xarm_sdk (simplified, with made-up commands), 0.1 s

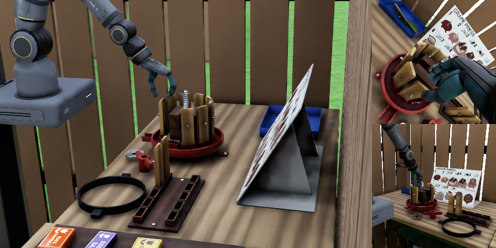R 472 19 189, -1 2 -100, 100 1 -1, 28, tips 13 19 104, 20 60 106, 6 60 105. Base. Camera 984 -1471 670, -27 90 -35, 96 27 -4
arm.set_servo_cartesian([471.5, 19.3, 189.3, -179.5, -1.0, 90.3])
arm.set_gripper_position(297)
arm.move_thumb(12.8, 19.0, 104.0)
arm.move_index(20.1, 59.7, 105.9)
arm.move_middle(5.7, 59.9, 104.9)
base.move(0.0, 0.0, 0.0)

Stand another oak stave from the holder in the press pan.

arm.set_servo_cartesian([482.7, -10.6, 227.2, -179.2, -0.9, 90.3])
arm.set_gripper_position(302)
arm.move_thumb(12.9, 19.0, 103.9)
arm.move_index(20.1, 59.8, 105.9)
arm.move_middle(5.7, 60.0, 104.8)
base.move(0.0, 0.1, 0.0)
